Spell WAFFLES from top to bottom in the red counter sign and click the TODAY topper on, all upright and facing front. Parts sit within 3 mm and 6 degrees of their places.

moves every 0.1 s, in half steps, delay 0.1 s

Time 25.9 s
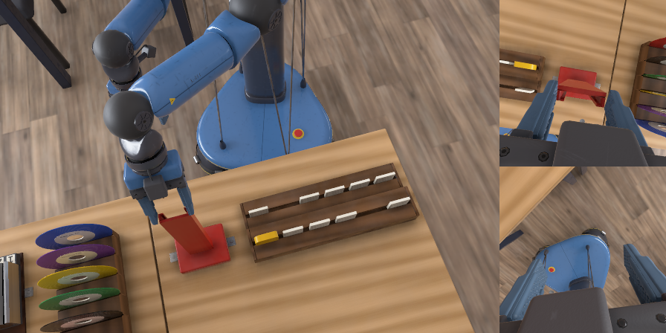C566 R418729387499600492404501528094e431695467 L449696312510591459403500476059e491656398

L505486526
L534484536
L565488542
L588500542
L597510538
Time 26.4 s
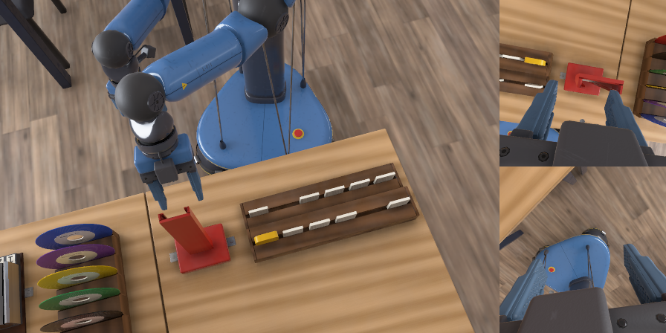C566 R418729387499600492404501528094e431695467 L456692320510591459403500476059e496665404

L598524533
L596534532
L594542530
L589548529
L585552530
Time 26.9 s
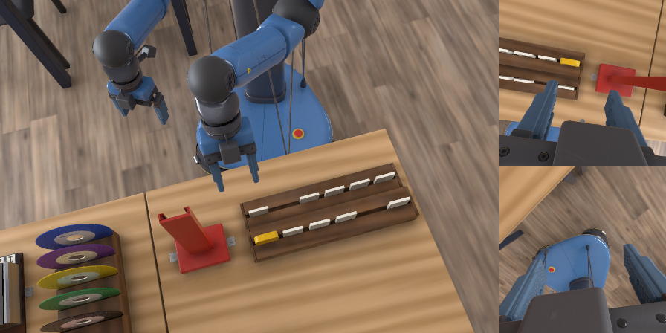C566 R418729387499600492404501528094e431695467 L482700329510591459403500476059e513681415

L585554530
L585556530
L585556528
L585554528
L583554528
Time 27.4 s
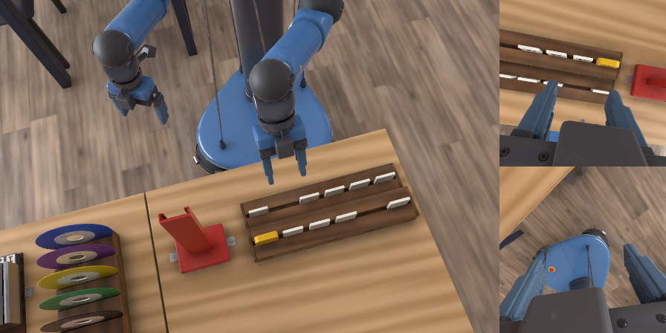C566 R418729387499600492404501528094e431695467 L506715338510591459403500476059e527691431

L583554528
L584556530
L584554530
L583554528
L585556528
